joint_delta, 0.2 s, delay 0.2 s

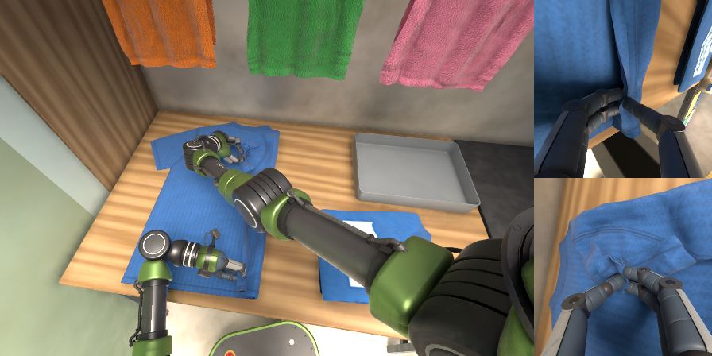R joints -29 54 19 -74 -60 -114, 752 -46 32, 21 -57 -80, -93 14 -35, 0, tips 0 -7 142, 12 8 144, -12 8 145. L joints -3 -12 110 82 -107 95, 318 18 29, -22 -61 -76, -26 -72 64, 0, tips 0 7 142, 12 -9 144, -12 -9 144. Torso joints 577. Base. Head -12 54. Camera 105 -14 773, 57 -12 -81, -20 -98 0

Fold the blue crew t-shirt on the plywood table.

R498520456488505527502t500492501i500507501m500507501 L519505495502481498503t500508502i500493501m500493501 B500500500 E501501
